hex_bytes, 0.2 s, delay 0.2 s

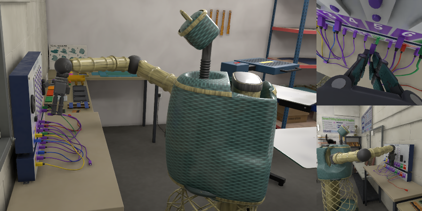R -487 530 1520, -10 96 -26, -25 23 94, 12. Base. Camera 694, 2 30 95, 100 -5 0

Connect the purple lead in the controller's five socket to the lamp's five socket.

8498038118077F87E4FFF800800800
